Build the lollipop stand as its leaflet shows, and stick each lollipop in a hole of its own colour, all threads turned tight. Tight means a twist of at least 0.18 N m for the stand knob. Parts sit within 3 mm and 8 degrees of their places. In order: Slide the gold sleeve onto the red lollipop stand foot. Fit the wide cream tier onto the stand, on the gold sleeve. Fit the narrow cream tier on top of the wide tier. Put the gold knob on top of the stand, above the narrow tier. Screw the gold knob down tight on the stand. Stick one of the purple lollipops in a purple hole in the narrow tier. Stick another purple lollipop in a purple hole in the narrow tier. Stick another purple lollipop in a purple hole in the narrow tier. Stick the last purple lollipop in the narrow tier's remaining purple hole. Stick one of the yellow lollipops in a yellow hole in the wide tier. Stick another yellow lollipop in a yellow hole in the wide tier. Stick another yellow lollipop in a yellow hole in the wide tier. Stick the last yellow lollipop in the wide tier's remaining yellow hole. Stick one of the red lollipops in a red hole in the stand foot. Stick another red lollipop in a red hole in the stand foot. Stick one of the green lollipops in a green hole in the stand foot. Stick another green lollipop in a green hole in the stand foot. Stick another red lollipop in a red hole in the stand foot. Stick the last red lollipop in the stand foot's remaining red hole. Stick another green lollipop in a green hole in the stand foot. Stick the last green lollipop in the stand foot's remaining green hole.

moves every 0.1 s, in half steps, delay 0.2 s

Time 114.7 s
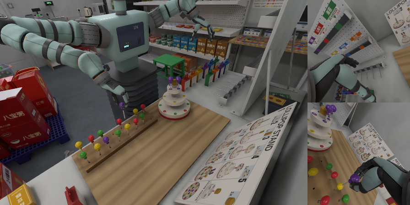C537 R471584377500600500591500458019t512522605i518555606m503553605e380511386 L563551454500600500404500528081t513510603i518411604m503410605e574500528

R583462557499490497500t501509498i499493498m500498499
R578470566499492497500t501511497i499492497m500497498
R574476573500492500500e595474477
R568482579
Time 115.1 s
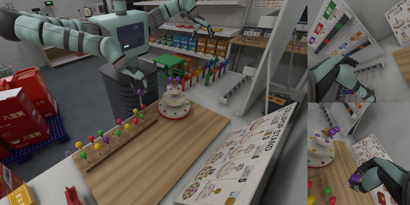C537 R488578387500600499593500464019t512522605i518555606m503552605e398508378 L563551454500600500404500528081t513510603i518411604m503410605e574500528

R565486584
R562490587
R560494586
R561498584
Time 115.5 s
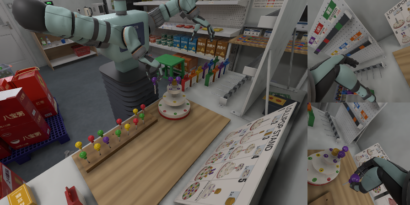C537 R505575408499600499594500465019t512522604i518555605m503552605e423503376 L563551454500600500404500528081t513510603i518411604m503410605e574500528

R560500577
R554500564e590492531
R541502546
R521500523
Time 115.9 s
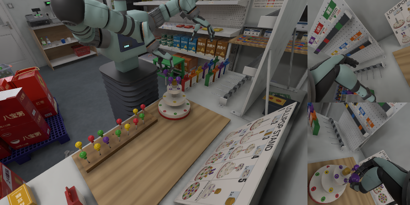C537 R516575422499600499594500465019t512522604i518555605m503552605e446500382 L563551454500600500404500528081t513510603i518411604m503410605e574500528

Rt501509498i500493498m501499500
Rt501508498
R496498500501500498500i499494498
R497498501i499494499
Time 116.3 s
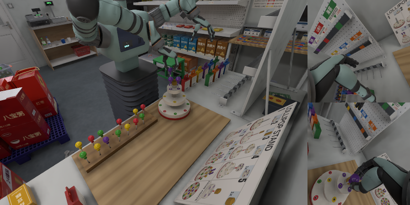C537 R520576425500600499594500466019t512522604i518555605m504553605e451500384 L563551454500600500404500528081t513510603i518411604m503410605e574500528

hold
R498504499501500498500
R496512498503500499500
R496518500503500499500
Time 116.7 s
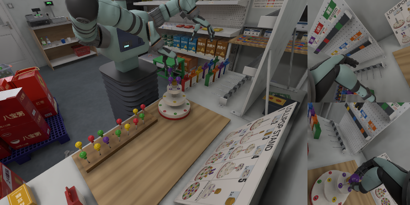C537 R520576425501600500594499465019t512522604i518555606m504553605e450501383 L563551455500600500404500528081t513510603i518411604m503410605e574500528

R496518500
R497512501
hold
hold
